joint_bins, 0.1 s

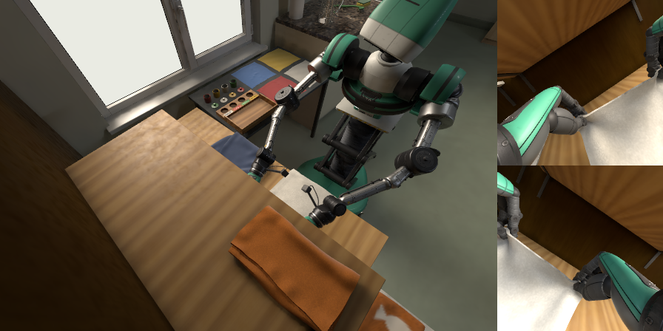R joints 72 17 -61 51 19 -25 49, 804 -98 138, 52 17 -84, 84 7 54, 0, tips 15 42 124, 22 52 126, 5 49 125, -12 47 122, -28 49 109. L joints 78 17 -71 46 29 -19 47, 814 90 145, 52 -20 -83, -83 12 -55, 0, tips 14 -41 125, 22 -53 126, 6 -51 125, -13 -47 122, -28 -49 109. Torso joints 224. Base. Camera 1035 202 949, -39 -43 -81, -69 73 -6

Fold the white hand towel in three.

127 129 128 130 127 127 129 0 128 128 128 128 128 128 128 128 128 128 128 128 128 128 128 128 129 127 131 126 127 131 0 128 128 128 128 128 128 128 128 128 128 128 128 128 128 128 128 128 128 128
